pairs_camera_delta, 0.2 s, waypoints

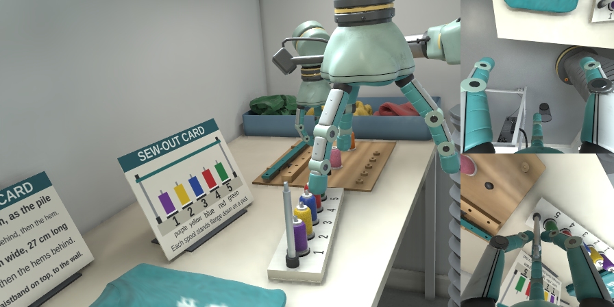R 216 -35 1218, 11 95 29, -25 31 -92, 14, tips 0 -15 146, 12 8 146, -14 6 147. L 155 7 551, 11 95 29, -12 -28 95, 142, tips 0 82 147, 71 -41 147, -71 -41 147. Camera 506, -11 -95 -29

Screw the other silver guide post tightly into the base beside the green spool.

R: position x=+0 y=+0 z=+0 rotation rx=-3.7 ry=-30.9 rz=-9.5 grip=-1 thumb thumb_x=+0 thumb_y=+1 thumb_z=+0 index index_x=+0 index_y=+0 index_z=+0 middle middle_x=+0 middle_y=+0 middle_z=+0 | L: position x=+0 y=+0 z=+0 rotation rx=-0.1 ry=-0.7 rz=-0.2
